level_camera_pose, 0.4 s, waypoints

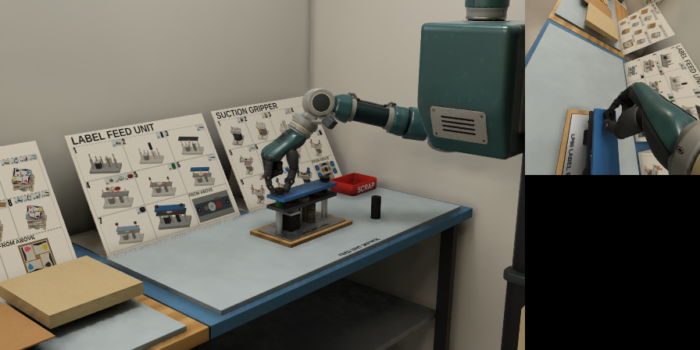R 40 459 1597, 0 100 1, -93 1 -36, 9, tips 16 31 124, 16 65 125, 7 45 63, -10 42 57, -22 41 51. Base. Camera 597, 0 26 97, 100 0 0
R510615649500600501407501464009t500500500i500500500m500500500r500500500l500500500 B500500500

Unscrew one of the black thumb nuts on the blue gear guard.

R510614649499600500454500411000t500508498i501490497r500501499l501500500 B499499500
